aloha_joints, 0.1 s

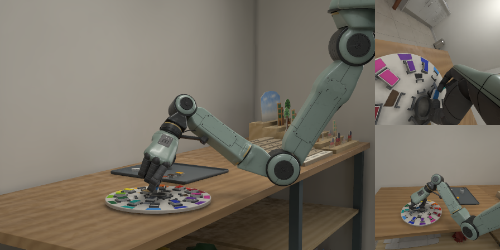R joints -35 24 103 34 -99 -76, 493 423 40, 34 17 -92, -46 89 0, 13, tips 23 34 129, 24 77 131, 8 54 76, -13 51 67. Torso joints 544. Base. Camera -444 1566 364, 58 -81 -10, -82 -58 0
[-0.608, 0.422, 1.802, 0.593, -1.719, -1.325, 0.11, 0.023, 0.034, 0.129, 0.024, 0.077, 0.131, 0.008, 0.054, 0.076, -0.013, 0.051, 0.067, 0.544, 0.000, 0.000, 0.000]

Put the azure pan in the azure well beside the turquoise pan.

[-0.689, 0.425, 1.782, 0.579, -1.689, -1.310, 0.00, 0.023, 0.038, 0.126, 0.024, 0.071, 0.128, 0.008, 0.054, 0.076, -0.013, 0.051, 0.067, 0.544, 0.000, 0.000, 0.000]
